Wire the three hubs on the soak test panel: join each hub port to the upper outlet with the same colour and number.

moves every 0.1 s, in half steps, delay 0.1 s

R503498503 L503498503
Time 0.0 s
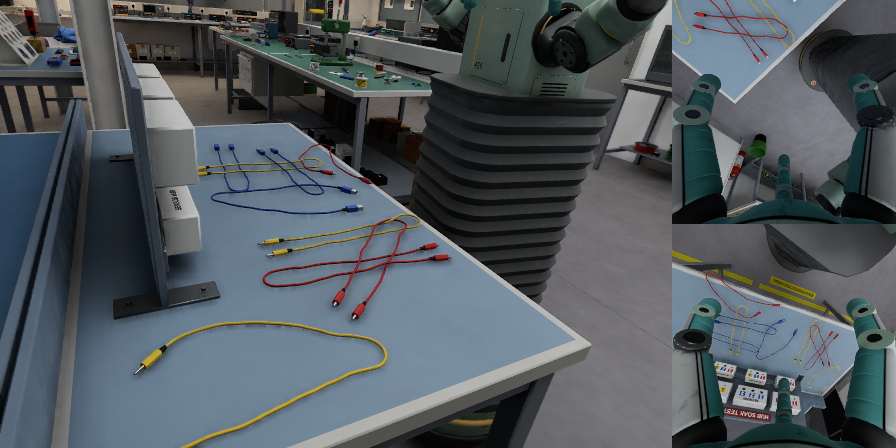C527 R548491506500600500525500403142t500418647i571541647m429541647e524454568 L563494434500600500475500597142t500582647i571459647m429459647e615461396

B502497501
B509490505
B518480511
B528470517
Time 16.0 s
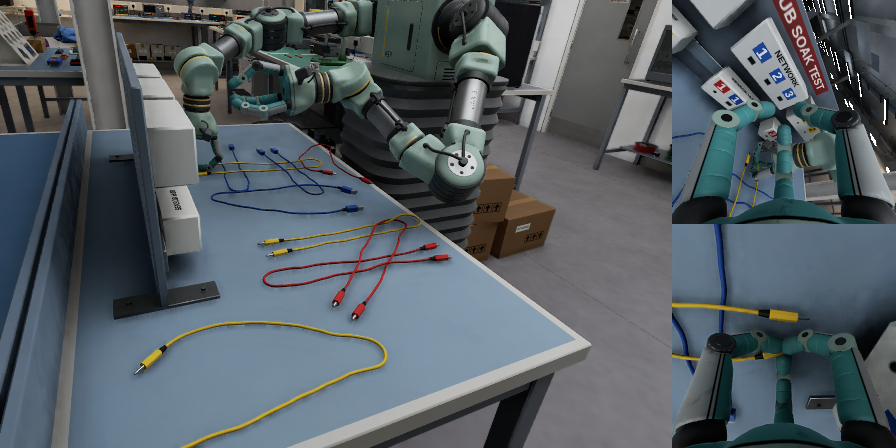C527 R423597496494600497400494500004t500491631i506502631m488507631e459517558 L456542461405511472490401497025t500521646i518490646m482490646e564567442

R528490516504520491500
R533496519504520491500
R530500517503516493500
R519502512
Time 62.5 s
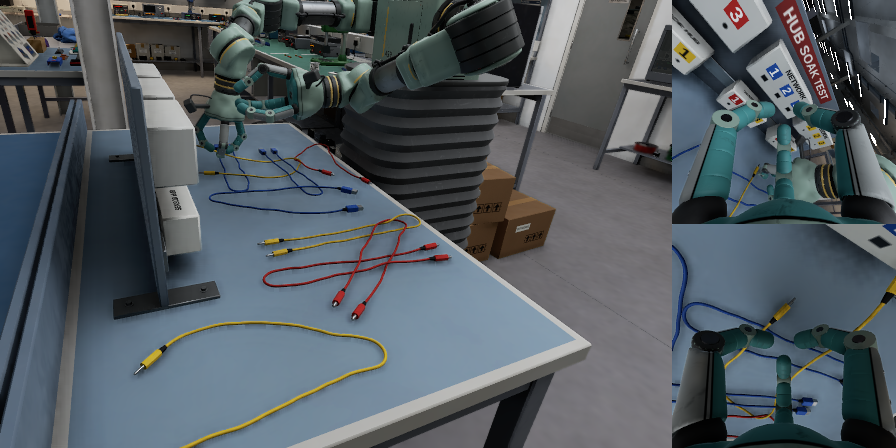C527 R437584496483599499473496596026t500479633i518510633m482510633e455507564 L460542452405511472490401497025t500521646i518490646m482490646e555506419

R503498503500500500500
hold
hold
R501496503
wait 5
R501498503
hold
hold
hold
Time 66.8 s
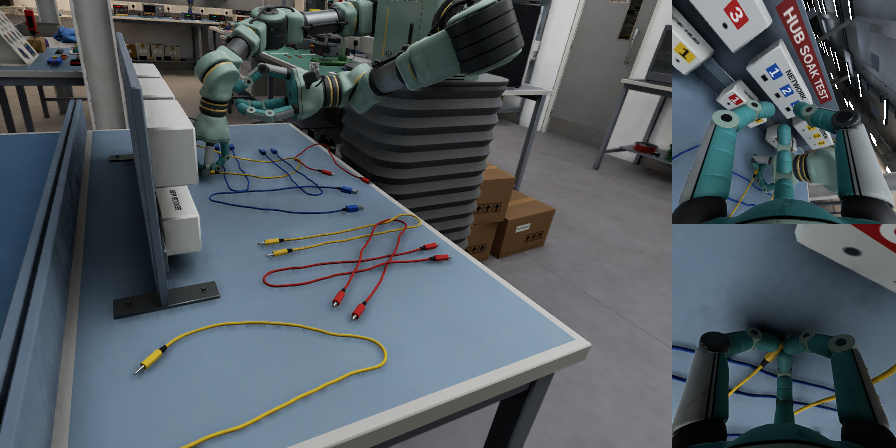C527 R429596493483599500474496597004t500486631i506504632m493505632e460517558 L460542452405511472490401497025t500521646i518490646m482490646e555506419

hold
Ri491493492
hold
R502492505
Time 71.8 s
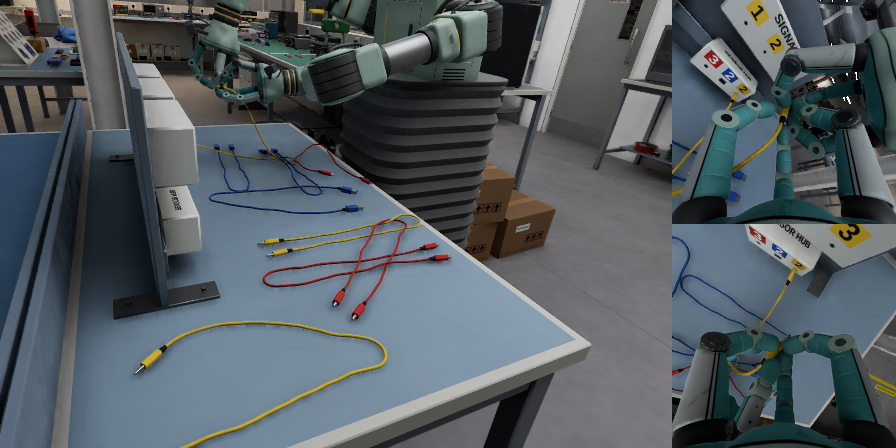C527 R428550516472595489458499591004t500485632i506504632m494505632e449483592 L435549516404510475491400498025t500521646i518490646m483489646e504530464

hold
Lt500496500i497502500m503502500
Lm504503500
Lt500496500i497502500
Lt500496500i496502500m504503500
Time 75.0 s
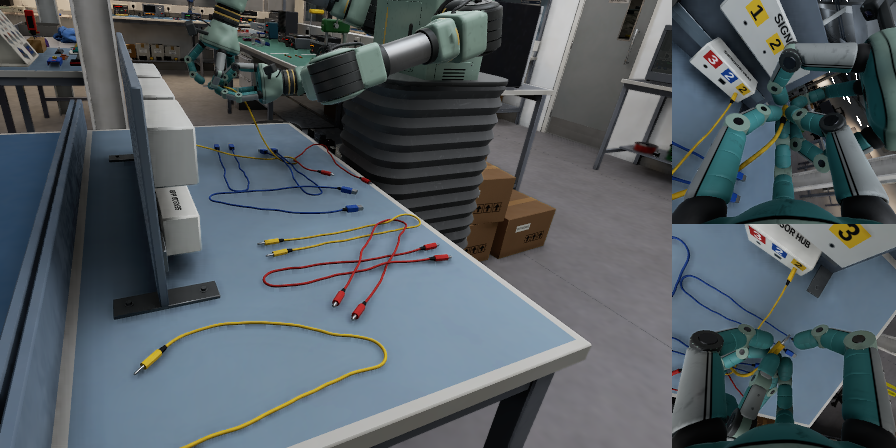C527 R428550516473596489458499591028t500479632i518510632m480513632e449483592 L435549516404510475491400498004t500510646i509495647m493494646e504530464

Rm497498501
R503496499
R498492499i500500501m499497502
R496484500 Lt500488494i485508491m512511492
R489474504m501497501 Lt499490495i486507492m510510493
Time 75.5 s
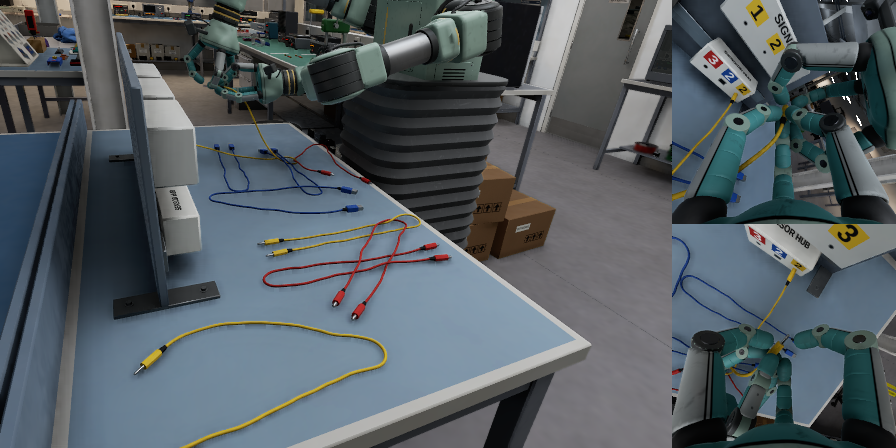C527 R428549516473596489458498591029t500479632i518511632m478513633e449483592 L435549516404510475491400498004t500510646i509494646m493494647e504530464

R488460519m502497500
R488446543m503499499
R493440567m503500499
R497446584
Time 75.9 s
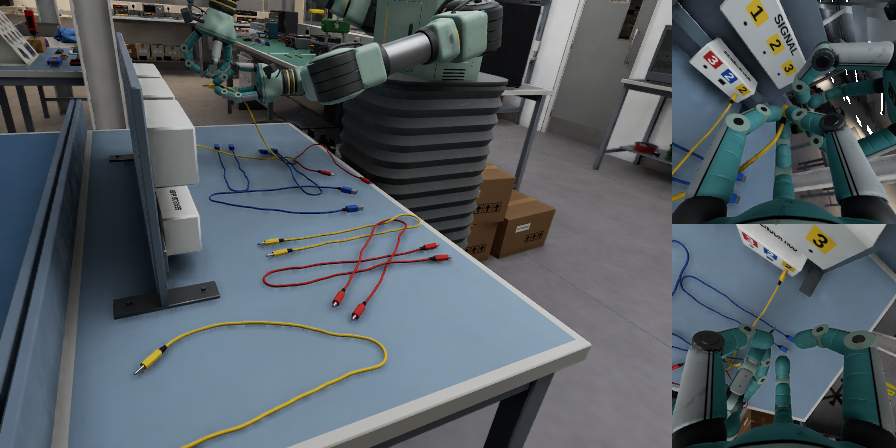C527 R426543520473596489458499591027t500479632i518511633m480510633e450479595 L435549516404509475491400498004t500510647i509494646m492494647e504530464

R498460580
R500474561
R502486536
R503492514502500501500
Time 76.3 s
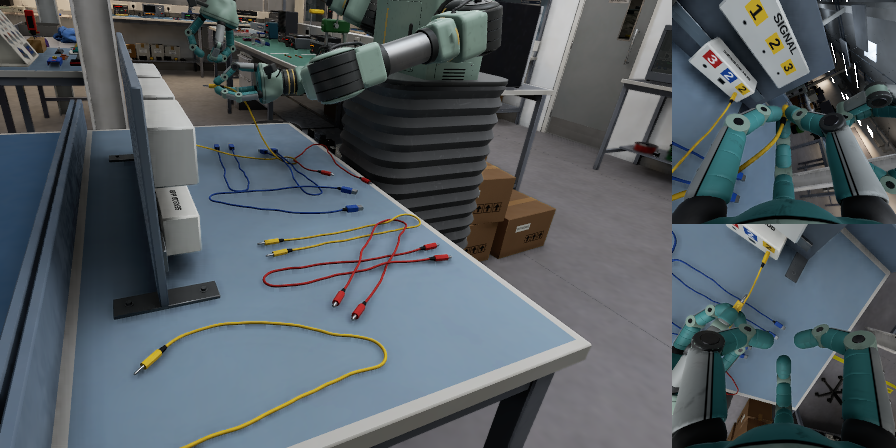C527 R425536533472595488458499591026t500479632i518511633m481510633e450475608 L435549517404509475491400498004t500510647i509494646m492494647e504530464

hold
hold
hold
hold
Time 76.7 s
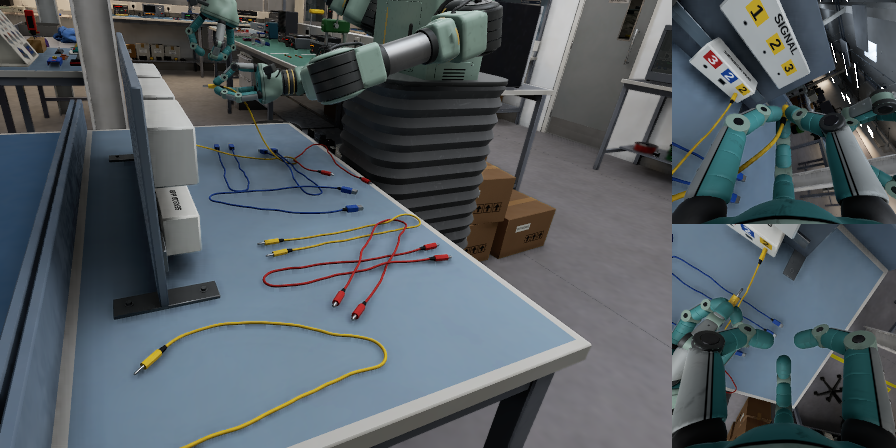C527 R425536534472595489458498591026t500479632i518511633m481510633e451474610 L435549516404509475491400498004t500510647i509494646m492494647e504530464

R507498509497510497500 Lt499489494m510508493
R512500523494524493500 L503496499
R522502544491548485500 L501494487501492498500
R530502563489566480500 L498492473501482498500
R537502577489582476500 L492490457500466500500
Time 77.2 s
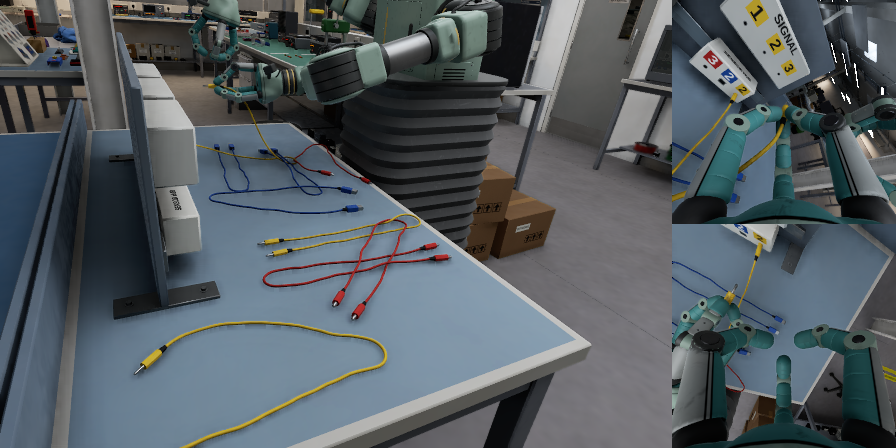C527 R426536537474596490470502595026t500479632i518511633m481510633e451475613 L435549516404510474491400498004t500510646i509494646m492494647e504530464

R539504582489590476500 L484492447500458500500e501542529
R540506585491594475500 L471500442500462500500e498522521
R540506585495594476500 L460510441500476500500e494488504
R538504579499590478500 L453518452e491470496
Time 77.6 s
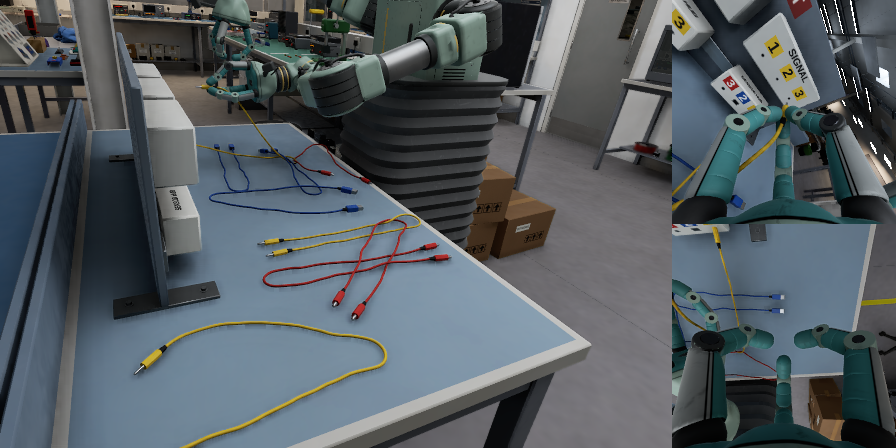C527 R433537551485599494522510597026t500479632i518511633m481510633e451478625 L432548507412510454491401495004t500510646i509494646m492494647e505537467

R536504572500584480500 L455520463500496500500e489464495
R532502562501572483500 L465516476t499490495m511508493
R526502550502558486500 L478510486t499490494i487508492
R519500537504542491500 L489502495t499490494
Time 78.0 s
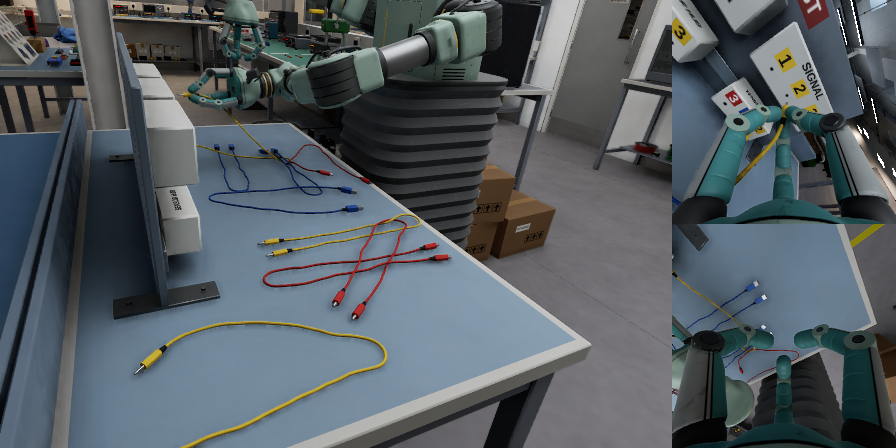C527 R439539565495600498569505573026t500479632i518511633m481510633e454481636 L424552499414510450491401495004t500510646i509494646m492494647e503532467

R512500523502526494500 Lt499490494
R509498510503514497500 Lt499490495i487507492
Lt499490495m512508493
Lt499490495
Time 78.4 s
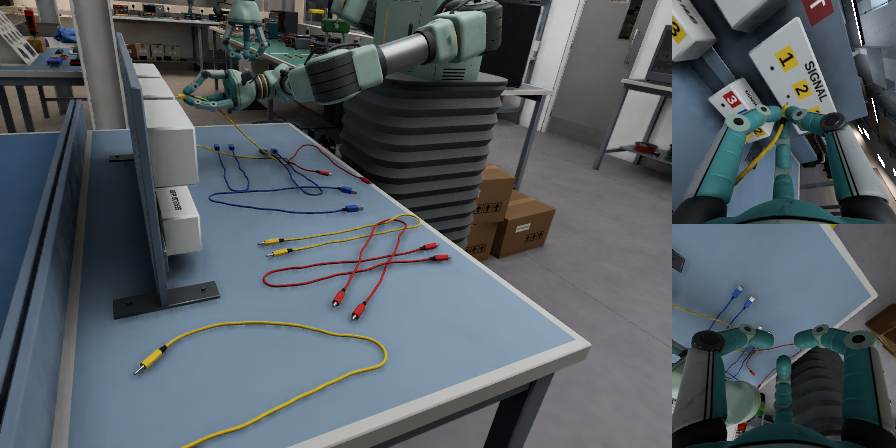C527 R441539570500600499582501557026t500479632i518511633m481510633e455483639 L422552499414510450491401495004t500510646i509494646m492494647e503531467

Lt499489495
Lt499489495
Lt499489495
Lt499490494
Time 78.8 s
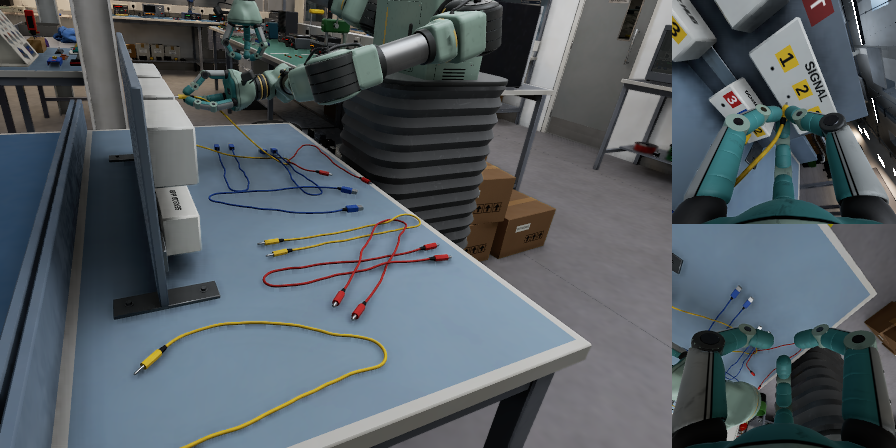C527 R441539570500600500582500557026t500479632i518511633m481510633e455482639 L422552499414510450491401495004t500510646i509494646m492494647e503531467

Lt498490494
Lt499490494
Lt499490495
Lt499490495
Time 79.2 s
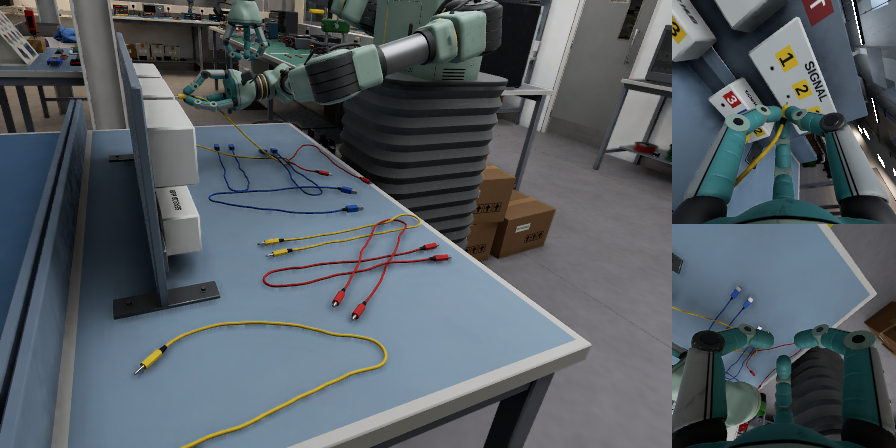C527 R441539570500600500582500557026t500479632i518511633m481510633e455482639 L422552499414510450491401495004t500510646i508494646m492494647e503531467

L505498498t499490495
R503496497 Lt499490495
Lt499490495
Lt499490495
Lt499490495
Lt499489495
Lt499489495
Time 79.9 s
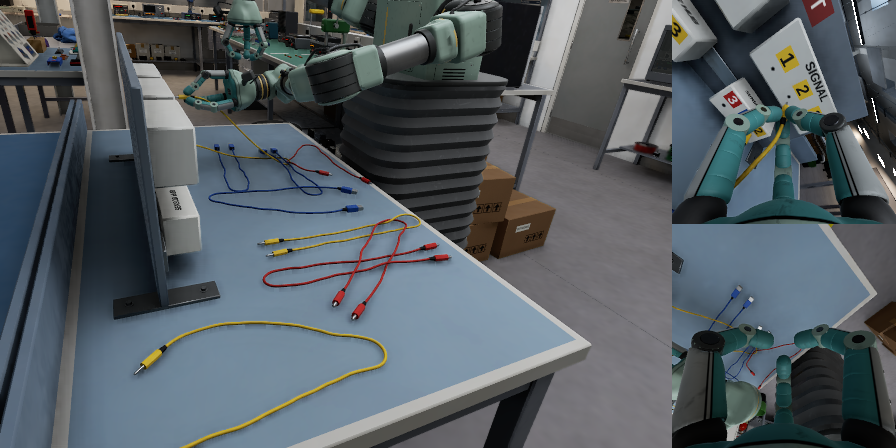C527 R441539570500600500582500557026t500479632i518511633m481510633e455482639 L422553499414510450491401495004t500510646i508494646m492494647e503531467

L497496497t499490495
L488496493t498490494
L481496489t498490494
L477496488t498490494
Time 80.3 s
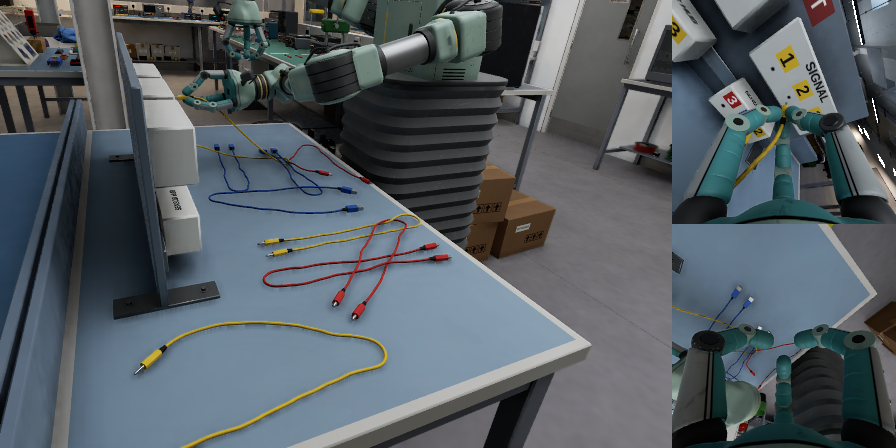C527 R441539570500600500582500557026t500479632i518511633m481510633e455482639 L421553498414511450491401495004t500510646i509494646m492494647e503531467

L481496489t499490495
L484496491t499490495
L489496491500502500500t499490495
L491496490501504498500t499490495
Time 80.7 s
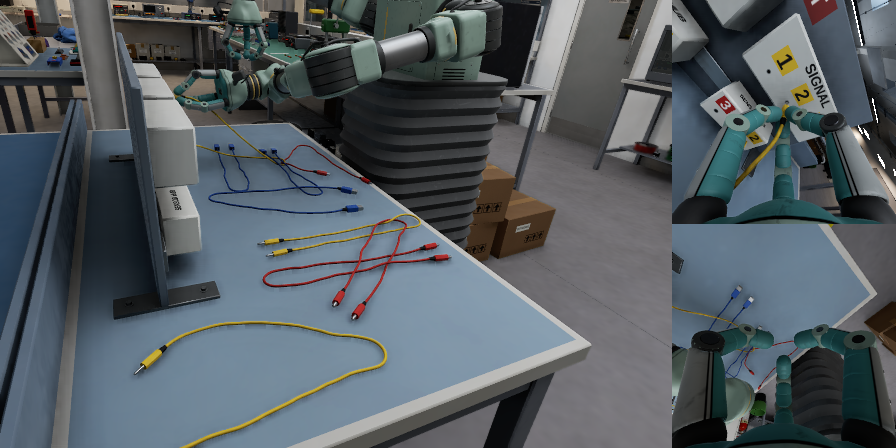C527 R441539570500600500582500557026t500479632i518511633m481510633e455482639 L417552497414510450491401495004t500510646i508494646m492494647e502528467

L494496489501506498500t499490495
L496494489501506498500t498489495i487508492m512509492
L495496491501506498500t498488494i485509491m514510491
L495496491t498486493i483510489m515511490
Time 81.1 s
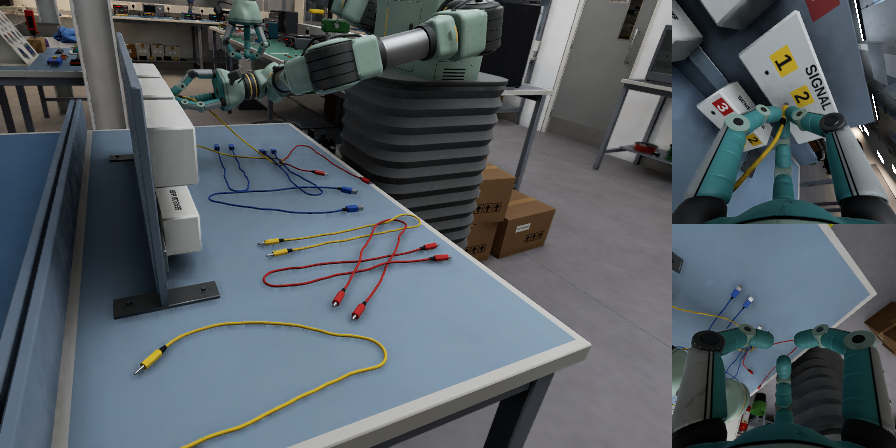C527 R441539570500600500582500557026t500479632i518511633m481510633e455482639 L416552496413511453490401495004t500510646i508494646m492494647e502526466

Lt498486492i482510488m516512489
Lt498486492
Lt498486492m515511489
Lt498486492i483511488m515511490
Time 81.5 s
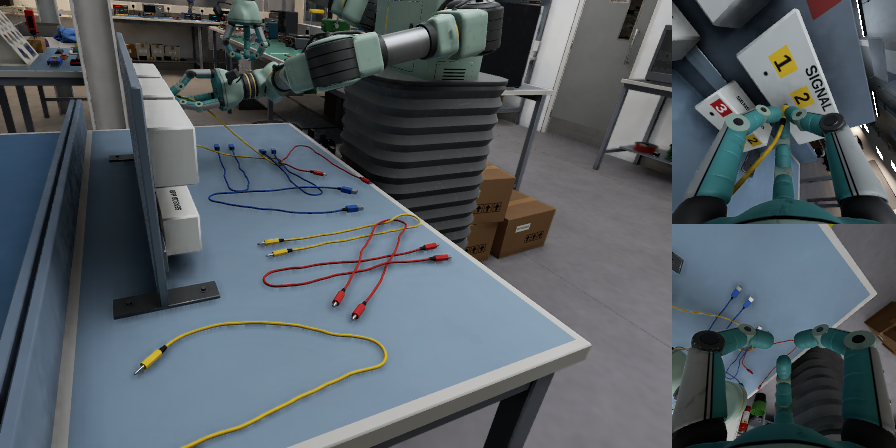C527 R441539570500600500582500557026t500479632i518511633m481510633e455482639 L415552495412512454489401495003t500509646i508494646m493494647e502525465

L498496495t498486492
L495496491t498486492
L490496489t498486492m514511490
L483496484t498486493i483511489
L481496483t498486493m514511491
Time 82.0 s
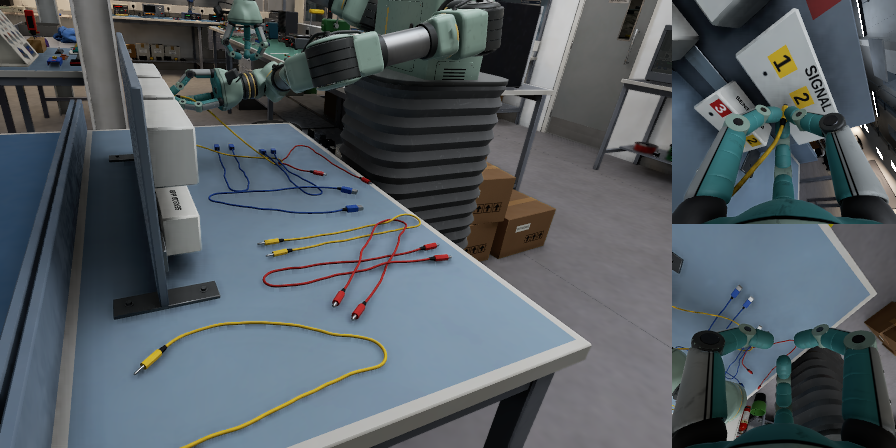C527 R441539570500600500582500557026t500479632i518511633m481510633e455482639 L415552495412512454489401495003t500509646i508494646m493494647e502524465

L482496481t498487493
L481496483m517512488
hold
L488496486
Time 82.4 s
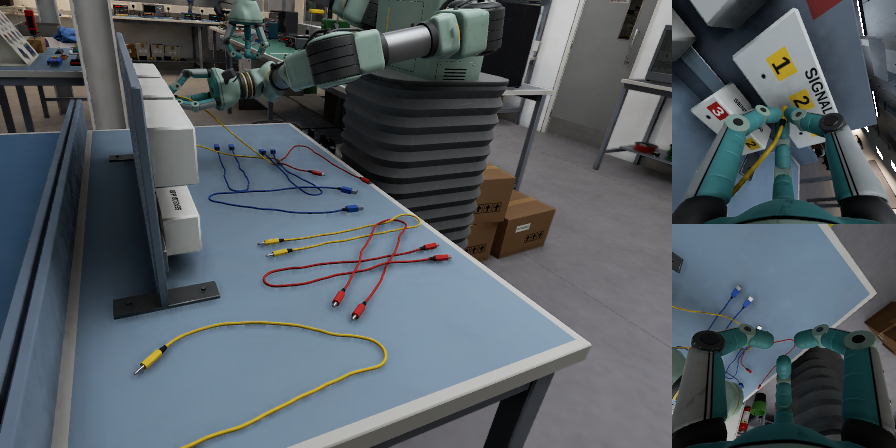C527 R442539570500600500582500557026t500479632i518511633m481510633e455482639 L413552494412512455489401495003t500509646i508493646m493493646e502524465

L488496486
hold
hold
L495496491
L501498494
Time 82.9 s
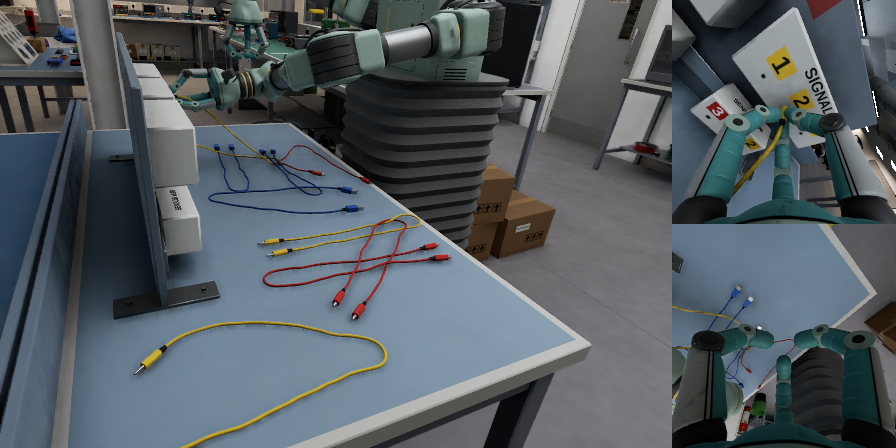C527 R441539570500600500582500557026t500479632i518511633m481510633e455482639 L413552494412513455489401495003t500509646i508493646m493493646e502523465

L503498497
L507498499
L506498501
hold
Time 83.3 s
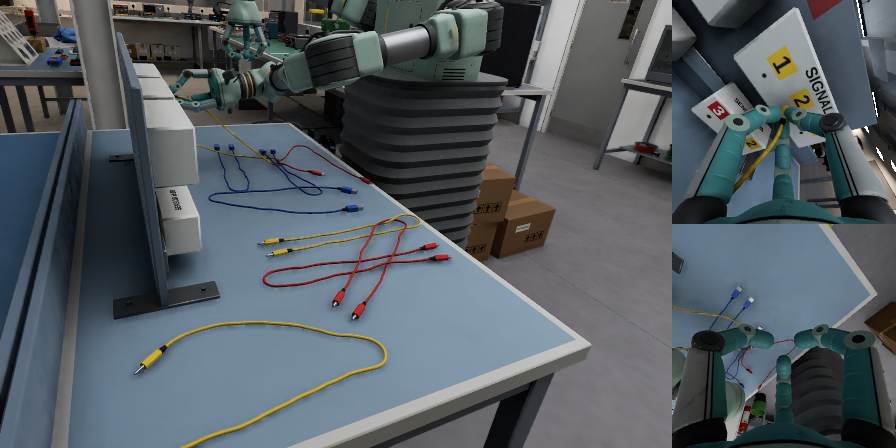C527 R441539570500600500582500557026t500479632i518511633m481510633e454482639 L414552495412512454489401495003t500509646i508494646m493493646e502524465

hold
Lt500488494i485510491m514510491
Lt500491495i488508492m511509492
Lt500490495i488508493
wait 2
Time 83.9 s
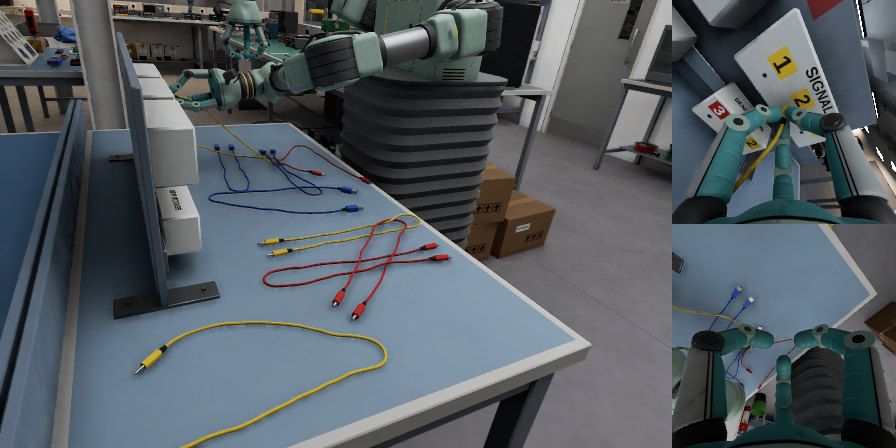C527 R441539570500600500582500557026t500479632i518511633m481510633e455482639 L414552495412512454489401495004t500510646i509494646m493494646e502525465

Lt500495498i494504497m506504497
Lt500500499i499500500m501500500
Lt500501500i501499500m499499500
Lt500503500i502499500m498499500
Lt500503500i503498499m497499499
Lt500508499i507496499m492496499
Lt500507500i507497500m492497500
hold
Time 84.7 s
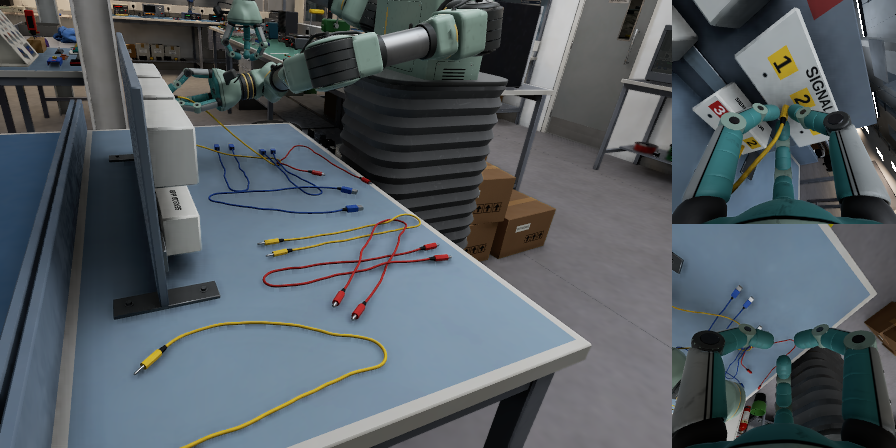C527 R441539570500600500582500557026t500479632i518511633m481510633e455482639 L414552495412512454489401495014t500515646i513492646m489492646e502525465

hold
Lt500501500m498500500
L505496498
L508496501
L514496504e500500500
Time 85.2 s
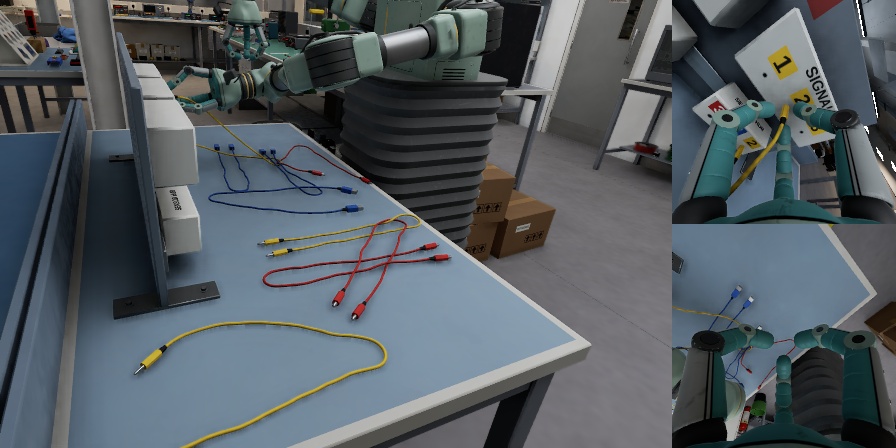C527 R441539570500600500582500557026t500479632i518511633m481510633e455482639 L414552495412512454489401495025t500521646i518490647m482490647e502525465

L519498506e499502502
L532494512e503508499
L550488520e506516496
R509502489 L569466527499502502500e513518486
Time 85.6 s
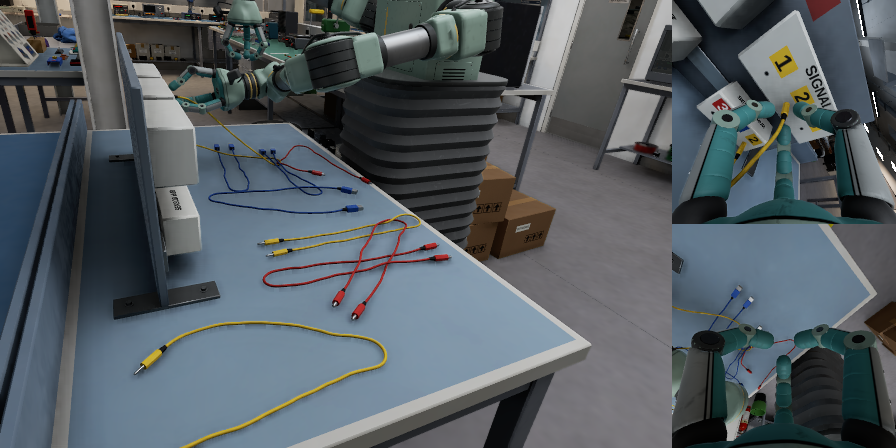C527 R441539570500600500582500557026t500479632i518511633m481510633e455482639 L416552496412512454489401495025t500521646i518490647m482490647e502525465

R518512473500504500500 L581436530499508502500e515504476
R533528444500508500500 L587422509501514503500e528490451
R546544418499512502500 L591434470501516503500e546470419
R557554398499514502500 L588464427499518502500
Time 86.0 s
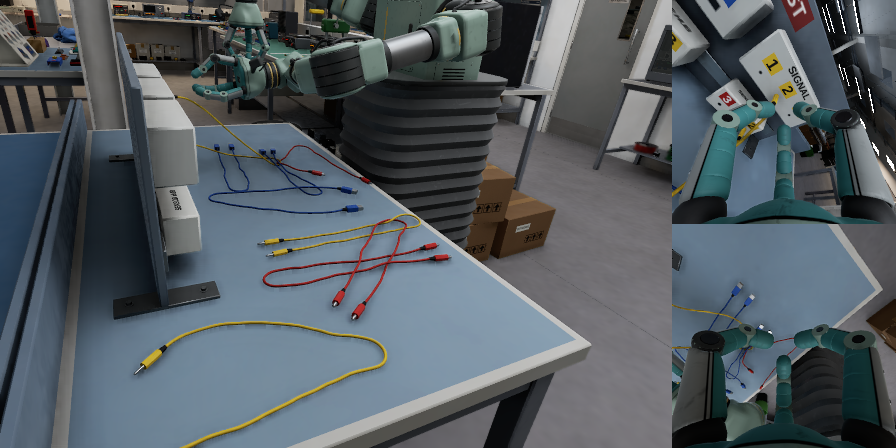C527 R443541566500600500584500555026t500479632i518511633m481510633e453483636 L429544501410512458489401495025t500521646i518490647m482490647e505527460

R561558389500514500500 L582492396499516502500
R559564393498516499500 L572508389499516502500
R557572398498516499500 L562514401500512500500
R548588418498514499500 L548510425500510500500e581462428
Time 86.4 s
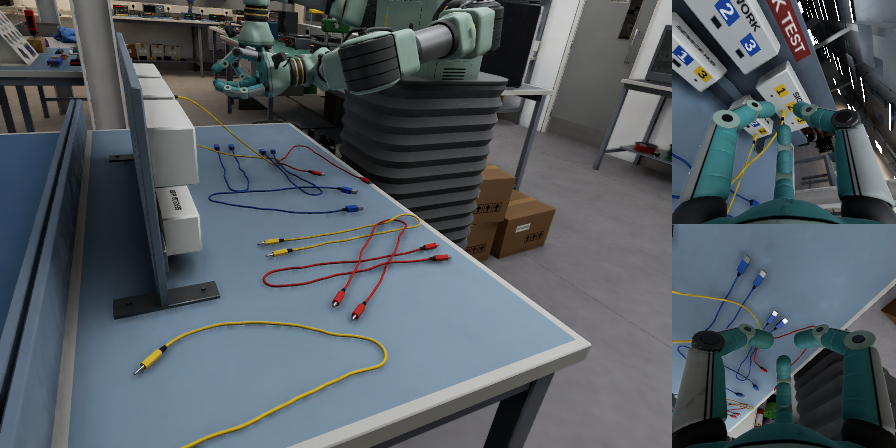C527 R453551548500600500588500548026t500479632i518511633m481510633e447489618 L443541486406511467490401497025t500521646i518490647m482490647e520520440

R536608441 L533506449500506500500e557470453
R520616469 L519504471500504500500e533478475
R509614489
R503592499
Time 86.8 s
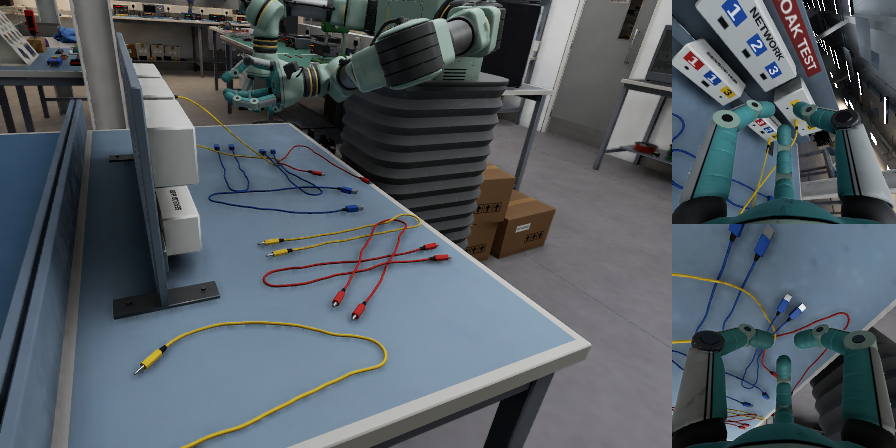C527 R460569536500600500591499542026t500479632i518511633m481510633e445502604 L450542475405511472490401497025t500521646i518490647m482490647e532515430

R502566501 L501496503
R502536501499500502500
hold
hold
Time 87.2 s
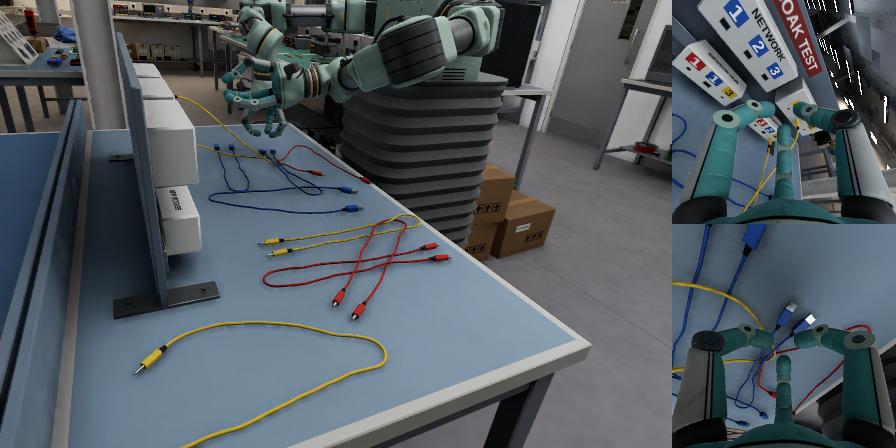C527 R460583535500600500591500542026t500479632i518511633m481510633e445511603 L450543474405511472490401497025t500521646i518490647m482490647e532514430

hold
hold
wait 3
R500498504 L500496504
hold
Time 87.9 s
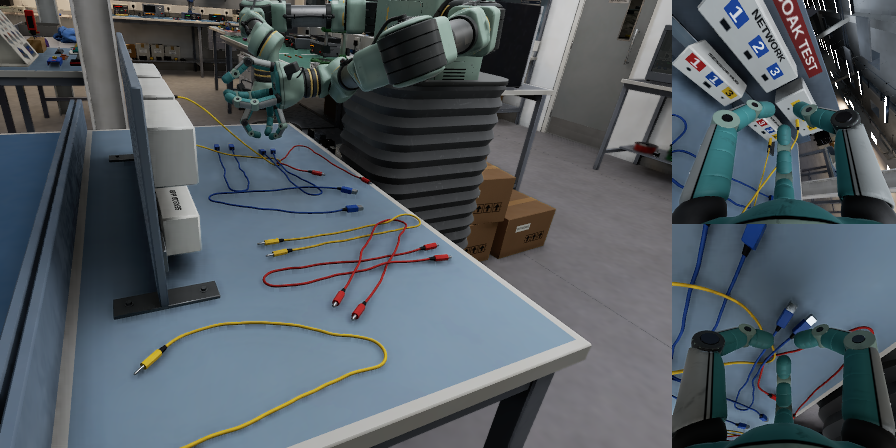C527 R460584535500600500591500542026t500479632i518511633m481510633e445511603 L450543474405511472490401497025t500521646i518490647m482490647e532514430

hold
hold
hold
R498504506
R493514512500502500500
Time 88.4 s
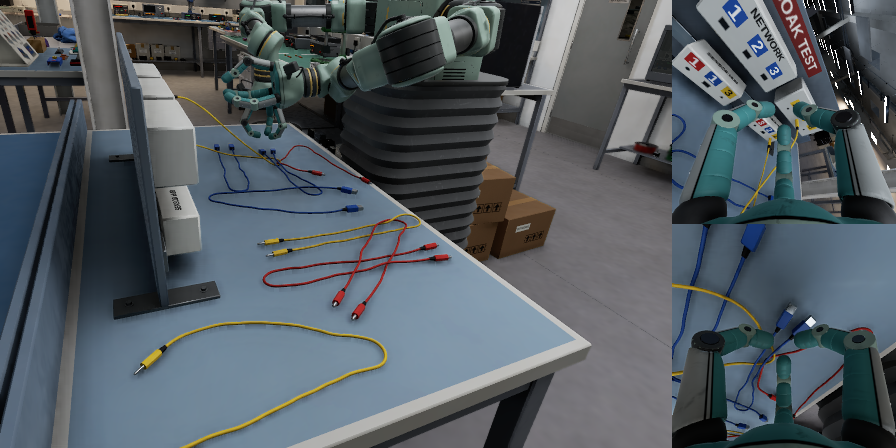C527 R460584535500600500591500542026t500479632i518511633m481510633e445511603 L450542475405511472490401497025t500521646i518490647m482490647e532514430

R486534522
R483548530
R484550526
R493542517
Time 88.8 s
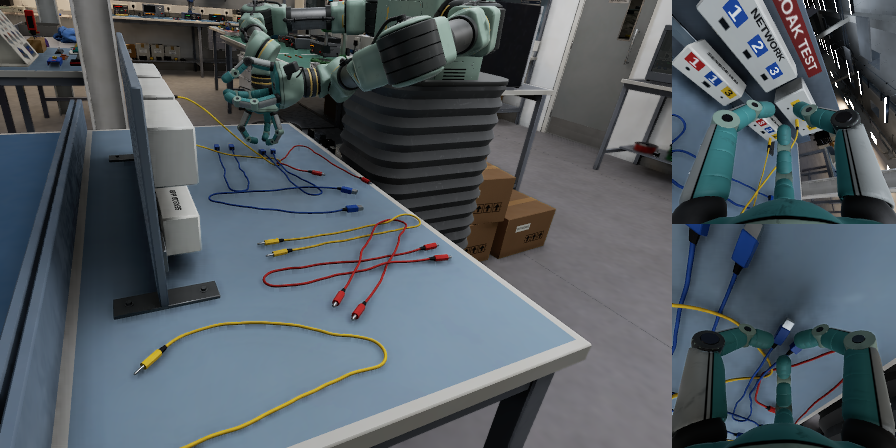C527 R457590539500600500591500541026t500479632i518511633m481510633e446514606 L450542475405511472490401497025t500521646i518490647m482490647e532514430

R499528506 L502498501
R504520502
R506512502
R505510504
